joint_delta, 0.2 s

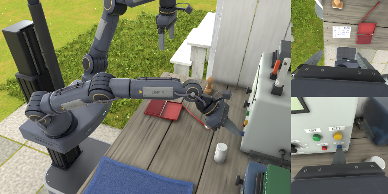R joints -18 69 -1 26 -38 42 26, 836 -55 955, 79 1 -62, 1 -100 0, 0. L joints -19 24 1 51 -21 111 13, 474 200 1133, 0 0 -100, 0 -100 0, 110. Torso joints 390. Camera 800 -720 1580, -34 71 -61, 91 41 -3

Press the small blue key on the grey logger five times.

R504525509450507520478500
